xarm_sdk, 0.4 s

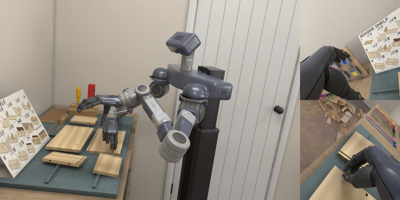R 377 -7 67, -3 6 -100, 17 98 5, 0, tips 15 42 124, 24 57 126, 6 54 125, -10 40 64, -22 39 58. L 522 159 286, 57 0 -82, -82 0 -57, 96, tips 15 12 123, 21 -106 124, 4 -106 125, -13 -107 122, -28 -104 102. Base. Camera 695 1317 678, -33 -91 -25, -94 32 10
right.set_servo_cartesian([376.9, -6.5, 66.8, 177.0, -2.3, 170.4])
right.set_gripper_position(0)
right.move_thumb(15.1, 41.7, 124.5)
right.move_index(24.0, 57.5, 125.9)
right.move_middle(5.9, 53.9, 125.1)
right.move_ring(-9.9, 39.9, 64.1)
right.move_little(-21.7, 39.0, 58.0)
left.set_servo_cartesian([521.5, 158.8, 285.7, -145.2, 0.0, -90.2])
left.set_gripper_position(850)
left.move_thumb(15.1, 12.0, 123.1)
left.move_index(21.1, -105.7, 124.2)
left.move_middle(4.0, -106.2, 125.3)
left.move_ring(-12.5, -106.9, 121.5)
left.move_little(-28.1, -104.4, 102.2)
base.move(0.0, 0.0, 0.0)

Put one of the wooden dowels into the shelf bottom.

right.set_servo_cartesian([376.7, -7.1, 61.4, 176.9, -2.3, 170.4])
right.set_gripper_position(8)
right.move_thumb(15.1, 39.7, 124.5)
right.move_index(23.9, 59.3, 125.8)
right.move_middle(5.9, 55.6, 125.0)
right.move_ring(-9.9, 40.0, 64.0)
right.move_little(-21.4, 38.9, 57.8)
left.set_servo_cartesian([521.6, 159.0, 285.7, -145.2, 0.0, -90.2])
base.move(-0.1, 0.3, 0.0)
